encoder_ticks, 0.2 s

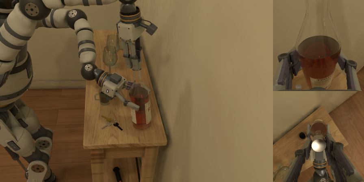R joints 163 2 -4 54 1 -86 -148, 500 -255 304, 16 0 -99, -59 -80 -9, 31. L joints 118 -19 61 74 -164 -49 111, 530 -259 137, 82 -53 -21, -56 -83 -8, 74. Torso joints 415. Camera 379 -1049 780, 13 79 -60, 99 -12 6
3907,2070,1998,2659,2061,1073,361,31,3394,1835,2740,2887,186,1488,3311,74,415

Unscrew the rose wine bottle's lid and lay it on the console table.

3903,2071,2002,2647,2054,1062,341,16,3393,1839,2741,2892,182,1485,3316,58,415
